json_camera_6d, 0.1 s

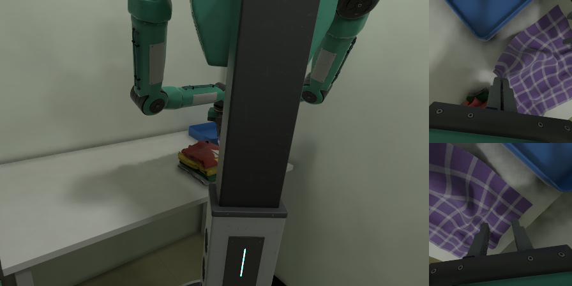R 167 -24 1496, 1 93 37, 9 -37 93, 38. L 25 -43 1385, -4 82 57, 98 15 -15, 2. Base. Camera 603, 9 -92 -38
{"right": {"position": [0.167, -0.024, 1.496], "rotation": [-0.995, -0.023, 0.093, 0.095, -0.365, 0.926], "gripper": 0.038}, "left": {"position": [0.025, -0.043, 1.385], "rotation": [0.214, -0.549, 0.808, 0.976, 0.154, -0.154], "gripper": 0.002}, "base": [0.000, 0.000, 0.000]}

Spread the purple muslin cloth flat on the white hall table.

{"right": {"position": [0.166, -0.023, 1.496], "rotation": [-0.996, -0.026, 0.091, 0.094, -0.366, 0.926], "gripper": 0.038}, "left": {"position": [0.025, -0.042, 1.385], "rotation": [0.219, -0.545, 0.809, 0.975, 0.156, -0.158], "gripper": 0.000}, "base": [0.000, 0.000, 0.000]}
